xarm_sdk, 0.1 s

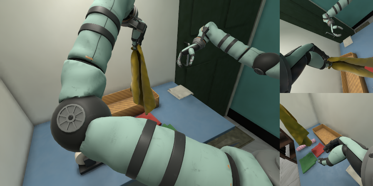R 621 -39 1066, -60 52 -60, 76 60 -25, 30, tips 13 18 105, 18 60 106, 4 61 106. L 569 230 1220, 33 5 -94, -52 84 -14, 0, tips 12 -31 105, 17 -40 105, 3 -39 106. Base. Camera 88 427 1370, 77 -31 -56, -42 -91 -8
right.set_servo_cartesian([620.5, -39.4, 1066.4, -157.6, -49.6, 110.7])
right.set_gripper_position(317)
right.move_thumb(12.9, 17.9, 104.7)
right.move_index(17.6, 60.4, 105.6)
right.move_middle(3.6, 60.8, 105.6)
left.set_servo_cartesian([568.7, 230.2, 1220.1, -171.8, 17.6, -145.9])
left.set_gripper_position(0)
left.move_thumb(11.8, -31.4, 104.7)
left.move_index(17.4, -40.2, 104.9)
left.move_middle(3.5, -38.8, 105.8)
base.move(0.0, 0.0, 0.0)

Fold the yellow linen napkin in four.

right.set_gripper_position(323)
right.move_thumb(13.0, 17.6, 104.7)
right.move_index(17.5, 61.1, 105.8)
right.move_middle(3.6, 60.7, 105.6)
left.set_servo_cartesian([564.8, 211.5, 1217.8, -171.8, 17.5, -149.4])
left.move_thumb(15.5, -56.6, 93.3)
left.move_index(15.9, -24.6, 97.1)
left.move_middle(4.4, -30.0, 100.4)
base.move(-0.1, -0.2, 0.0)
